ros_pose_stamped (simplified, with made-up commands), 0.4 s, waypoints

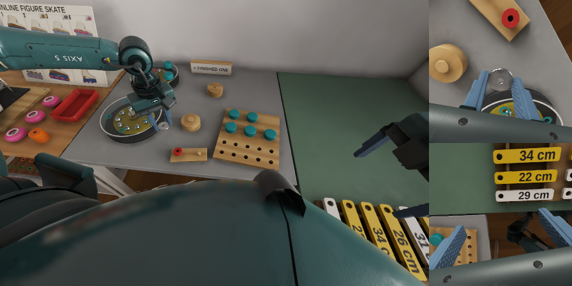R 304 -238 184, 0 1 -100, -93 -36 -1, 106. L 381 282 87, 0 -1 -100, -76 65 0, 35. Base. Head 17 54. Camera 99 22 466, 56 17 -81, 30 -96 0
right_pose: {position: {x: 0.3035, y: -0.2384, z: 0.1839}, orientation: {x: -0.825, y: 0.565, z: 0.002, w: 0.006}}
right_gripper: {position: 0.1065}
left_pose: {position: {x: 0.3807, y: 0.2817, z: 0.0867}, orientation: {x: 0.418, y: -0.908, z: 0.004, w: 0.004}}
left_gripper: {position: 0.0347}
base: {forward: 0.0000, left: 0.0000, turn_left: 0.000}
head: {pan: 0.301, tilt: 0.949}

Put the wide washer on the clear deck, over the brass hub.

right_pose: {position: {x: 0.3034, y: -0.2385, z: 0.1836}, orientation: {x: -0.825, y: 0.565, z: 0.002, w: 0.006}}
left_pose: {position: {x: 0.4057, y: 0.3948, z: 0.0851}, orientation: {x: 0.433, y: -0.902, z: 0.002, w: 0.000}}
left_gripper: {position: 0.0257}
base: {forward: 0.0001, left: 0.0000, turn_left: 0.000}
head: {pan: 0.300, tilt: 0.949}
